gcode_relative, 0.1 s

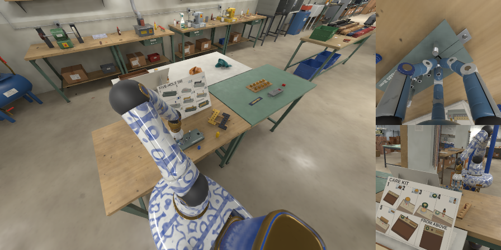R 349 -189 49, 0 0 -100, 100 9 0, 7, tips 0 -11 146, 10 5 147, -10 6 146. Base. Camera -7 94 761, 44 -48 -76, -74 -68 0

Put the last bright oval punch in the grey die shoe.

G91 G1 X-0.1 Y0.1 Z-4.1 A0.0 B0.0 C0.0 S0.0
